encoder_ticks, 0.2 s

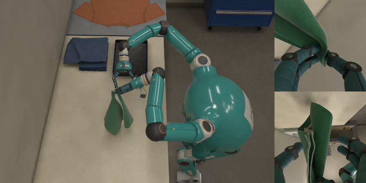R joints 128 70 -85 92 -23 55 26, 533 -16 224, -11 86 -50, -99 -13 1, 68, tips 0 -43 145, 12 42 146, -12 42 147. L joints 156 64 -79 119 71 -105 -49, 534 126 367, 85 23 -48, 22 67 71, 1, tips 0 11 147, 12 -7 147, -12 -7 147. Torso joints 338. Base. Camera 306 1023 1651, 8 -58 -81, -99 -14 0
3505,2849,1085,3093,1788,2679,2339,68,0,-43,145,12,42,146,-12,42,147,3823,2772,1146,3397,2852,856,1487,1,0,11,147,12,-7,147,-12,-7,147,338,0,0,2048

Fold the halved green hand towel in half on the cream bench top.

3508,2871,1079,3140,1776,2616,2367,54,0,-36,145,12,35,146,-12,36,147,3824,2772,1146,3397,2852,855,1487,0,0,-7,138,12,6,141,-12,5,141,338,0,0,2048
